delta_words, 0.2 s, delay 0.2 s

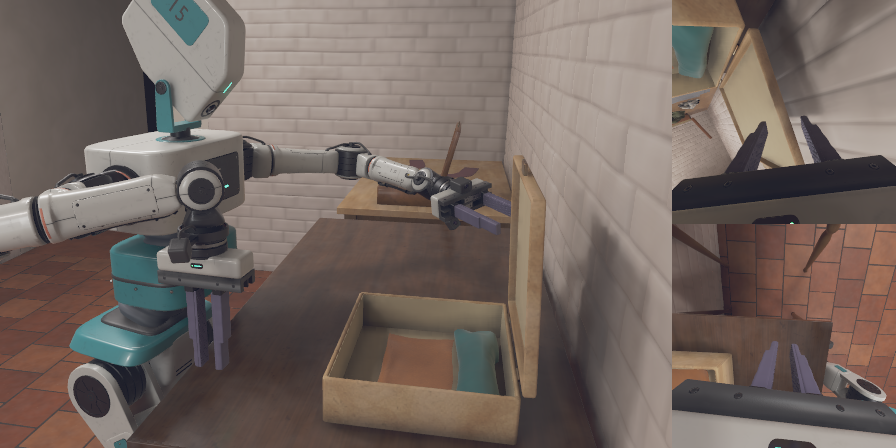R -182 440 815, 0 100 0, -96 0 29, 22. L 337 327 1155, 48 9 -87, 87 -22 45, 59. Base. Camera 1416, 0 28 96, 100 0 0

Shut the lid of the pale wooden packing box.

R right 0 L left 13 up 82 away 5 tipaway 3 cw 5 tipleft 2 close 3
